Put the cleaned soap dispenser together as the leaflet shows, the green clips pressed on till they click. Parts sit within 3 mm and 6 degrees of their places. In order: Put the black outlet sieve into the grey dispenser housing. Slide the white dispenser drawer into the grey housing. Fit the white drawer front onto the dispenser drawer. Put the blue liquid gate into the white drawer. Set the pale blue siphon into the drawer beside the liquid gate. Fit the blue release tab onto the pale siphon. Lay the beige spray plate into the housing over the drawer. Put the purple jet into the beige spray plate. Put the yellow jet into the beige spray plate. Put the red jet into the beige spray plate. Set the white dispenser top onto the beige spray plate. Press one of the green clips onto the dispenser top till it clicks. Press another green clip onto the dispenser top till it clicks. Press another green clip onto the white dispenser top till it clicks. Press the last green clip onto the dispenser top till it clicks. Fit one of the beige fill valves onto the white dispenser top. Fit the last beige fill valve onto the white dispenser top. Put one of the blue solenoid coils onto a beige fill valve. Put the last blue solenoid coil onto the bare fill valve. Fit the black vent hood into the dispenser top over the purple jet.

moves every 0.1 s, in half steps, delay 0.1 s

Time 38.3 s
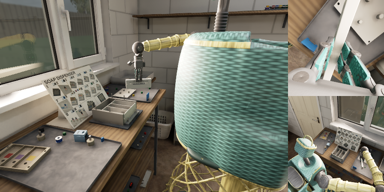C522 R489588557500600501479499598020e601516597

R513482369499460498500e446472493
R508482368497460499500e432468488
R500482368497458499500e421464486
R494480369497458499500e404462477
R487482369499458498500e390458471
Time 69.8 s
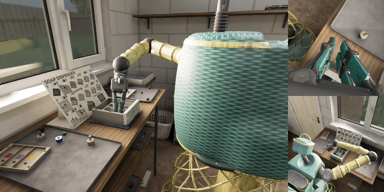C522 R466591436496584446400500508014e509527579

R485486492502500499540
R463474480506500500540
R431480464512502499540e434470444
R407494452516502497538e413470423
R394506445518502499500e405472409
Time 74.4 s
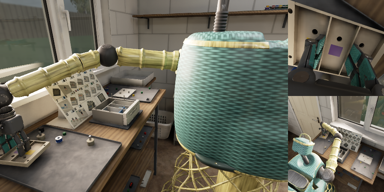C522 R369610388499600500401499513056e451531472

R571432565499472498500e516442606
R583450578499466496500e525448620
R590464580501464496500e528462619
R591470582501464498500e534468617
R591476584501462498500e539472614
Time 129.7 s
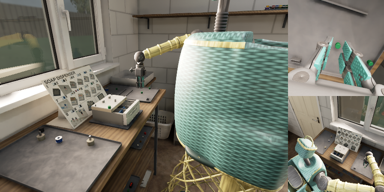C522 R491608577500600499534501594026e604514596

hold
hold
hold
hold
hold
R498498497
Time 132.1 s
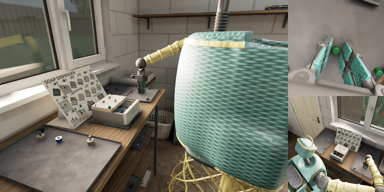C522 R494620577501600500534500594026e604519597

hold
R500498500
hold
hold
R500486497
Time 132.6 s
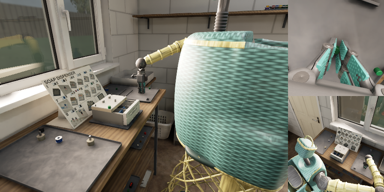C522 R494620577501600500534500594011e604519597

R499460496
R492440476
R482434444e483470493
R470440418e463468493
R466452406e446464490
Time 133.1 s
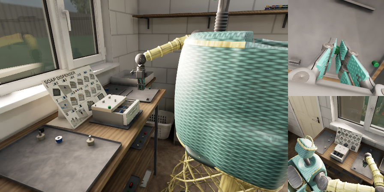C522 R492609572500600500534500594011e603514596

R464460403e440464489
R465466397e433466487
R465466397e431466483
R465468397e430466482
R463468398e428466478
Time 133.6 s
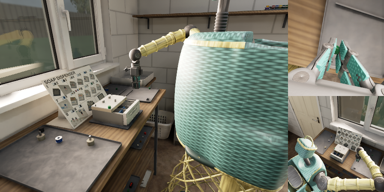C522 R482598546501600500534499594011e587504592

R463468398e424466474
R463468398e424466471
R466470399e423466465
R465472397e420468462
R465480397e418472458
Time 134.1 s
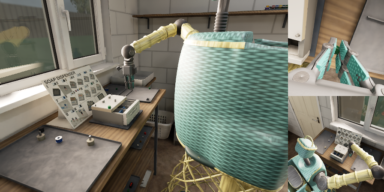C522 R473589518500600500534500594011e566494584

R468496412e424482464
R477516438e442498475
R488522467
hold
R500502500
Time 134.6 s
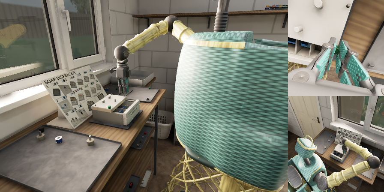C522 R466590498501600500534500594011e548491576

hold
hold
hold
hold
R501500502
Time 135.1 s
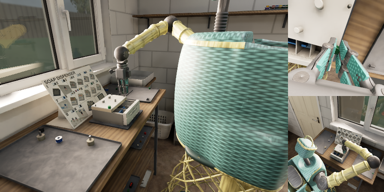C522 R466590498500600500534500594011e548491576

hold
hold
hold
R499506498
R499512498
R500516500
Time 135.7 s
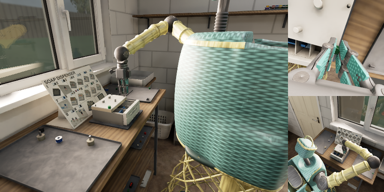C522 R466590499500600500534500594011e548491576

R500514500
R500512500
R500510500
R500506500
hold
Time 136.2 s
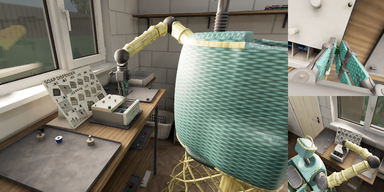C522 R466594499500600500534500594011e547492576

hold
R500508500
R500516500e495512504
R500522500e494516505
R500528500
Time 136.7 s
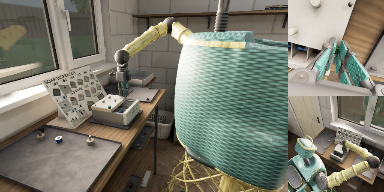C522 R466595499500600500534500594011e546493576

R500530500
R500526500
R500518500
R500510500
R500502500
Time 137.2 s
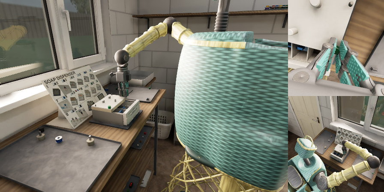C522 R466595499500600500534500594011e546493576

R500496500
hold
hold
R500496500500500500515
hold
R500496500
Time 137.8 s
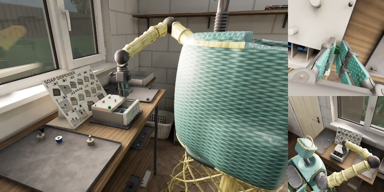C522 R466595499500600499534501594021e547493576

hold
R499486498e504498502
R500460500e514484499
R495448524e529484506
R480456564e540498518
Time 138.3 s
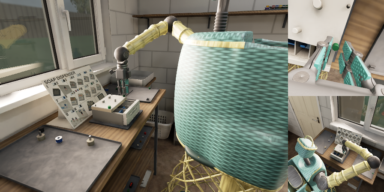C522 R465589499500600499534500594026e548491576

R468478600500500500500e542516527
R464502617e537526527
R464516620e530532525
R463522619e524532522
R463524619e517534520
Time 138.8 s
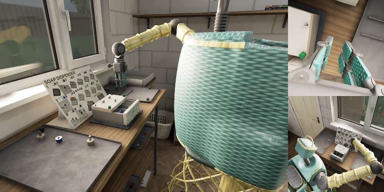C522 R457587527500600499534501594026e558495582

R462526621e510534517
R462528621e506534515
R462524621e501532512
R463526619e494532509
R463526619e487532507
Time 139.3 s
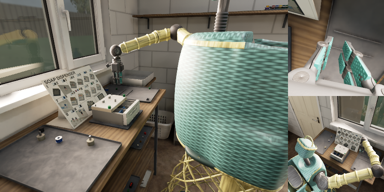C522 R447593560500600499534501594026e561504587

R463528619e481532504
R461530620e476534500
R463534616e470538500
R465540609e466540497
R470544588e468540496
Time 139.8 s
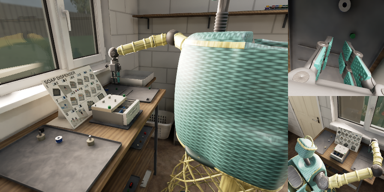C522 R438601592501600499534501594026e555514588

R478546558
R490536530
R495516511
hold
hold
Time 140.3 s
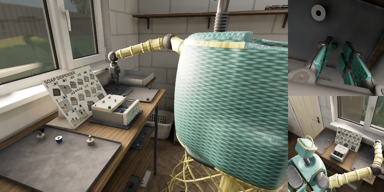C522 R435610604500600499534500594026e550521587

hold
hold
hold
R499498496
hold
hold
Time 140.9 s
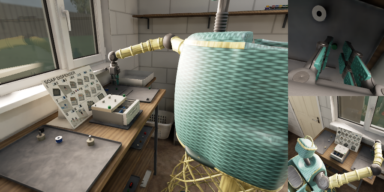C522 R434610603500600500534500594026e550521587

hold
R505512496
R508524494
R511532495
R509532496
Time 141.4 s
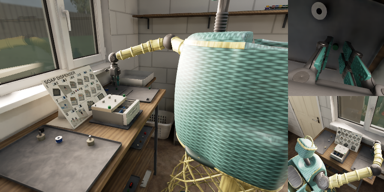C522 R436613602500600500534500594026e550522587

R506532498e504520505
R502528499
R502518499
hold
hold
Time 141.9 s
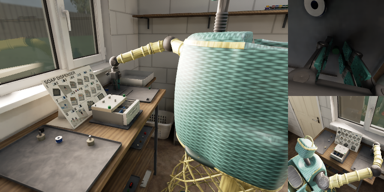C522 R437620602500600500534500594026e550525588

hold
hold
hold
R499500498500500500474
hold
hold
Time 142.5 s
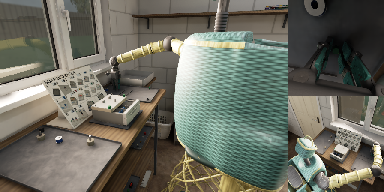C522 R437620602500600500534500594016e550525588

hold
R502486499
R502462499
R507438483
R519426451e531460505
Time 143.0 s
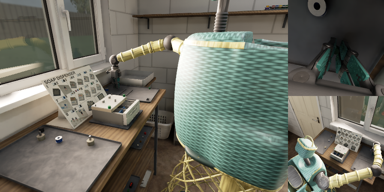C522 R437615602500600500534500594011e551523588

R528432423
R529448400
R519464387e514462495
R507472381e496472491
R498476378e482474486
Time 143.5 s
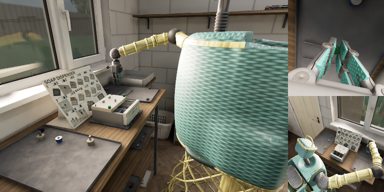C522 R443600578499600501534500594012e559512588

R494478376e471474481
R490480377e465476479
R487482376e457476475
R485482377e452476471
R485482377e449476468
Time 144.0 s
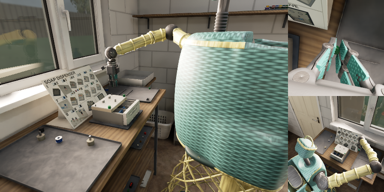C522 R440595546500600500534500594011e551504583

R485482380e447478464
R485484380e445478461
R485484380e442478458
R485482380e442478453
R485482380e439482450
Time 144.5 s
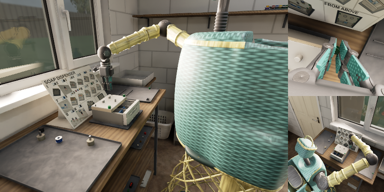C522 R436590514500600500534500594011e537498573

R485484380e438482446
R483484381e438482441
R485488380e438484439
R485494380e437490437
R485500385e439494436
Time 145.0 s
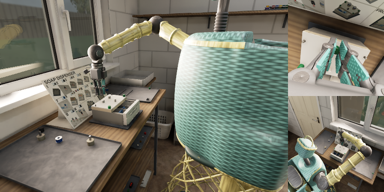C522 R432586481500600500534500594011e520492558

R488510405e447500444
R490520435e462506461
R495520466e478510479
R499510488
hold
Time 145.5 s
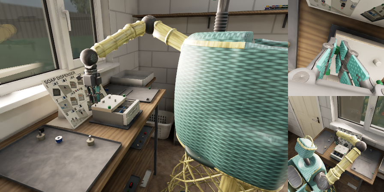C522 R429590462500600500534500594011e508492545

hold
hold
R500508500
R500514500
R500516500
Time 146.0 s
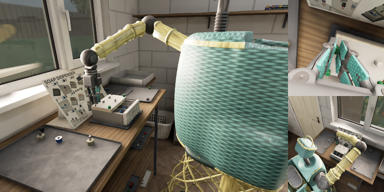C522 R429591462500600499534500594011e508493545

R500514500
R500512500
R500512500
hold
hold
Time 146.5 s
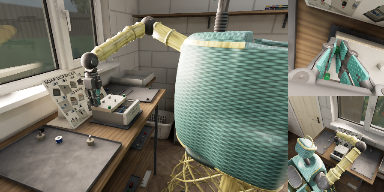C522 R429594463500600499534501594011e507494544

hold
R502508499
R500516500e494514502
R500522500
R500528500
R500530500
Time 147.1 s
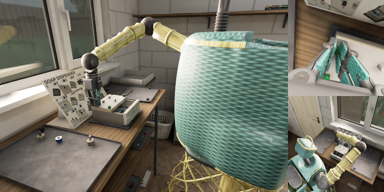C522 R429595463500600500534501594011e506495545

hold
R500518500
R500510500
R500502500
R500496500
hold
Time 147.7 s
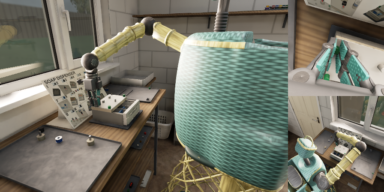C522 R429595463500600499534501594011e506494545

hold
R502496499500500500515
hold
hold
hold
R499486498e501500502
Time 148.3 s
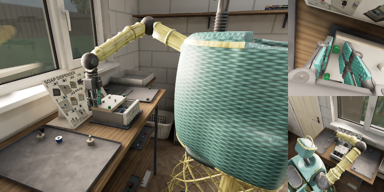C522 R429594463500600499534501594026e507494544

R499464498e508488501
R511450519500494500500e526482518
R532452554500482500500e551482547
R549470585500472500500e571492570
R558490601500466500500e582506582
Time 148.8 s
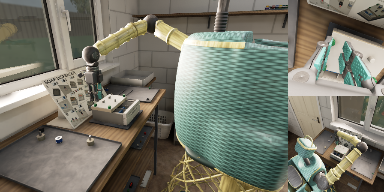C522 R432586467500600500528500596026e513491549

R562504606500466500500e586516584
R561510604502466499500e586524581
R561514604502464499500e588524574
R561516604500464497500e593524571
R562516603500466497500e593526564
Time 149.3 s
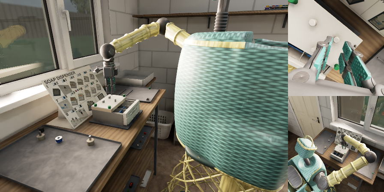C522 R448586495499600500496500600026e536495571

R562516603502466499500e598530560
R561516604500464500500e602530555
R561516604500464500500e602530549
R561516604502466499500e601534543
R561518601502466499500e600534536
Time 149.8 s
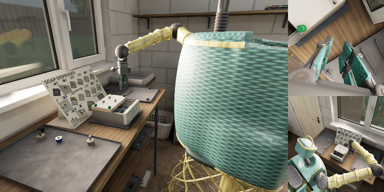C522 R465590523499600499464501593026e563503587

R561516604502464499500e601532530
R561514604502464499500e603532526
R560516603502466499500e598532520
R560518603502466499500e598534516
R558516604500466500500e594534511
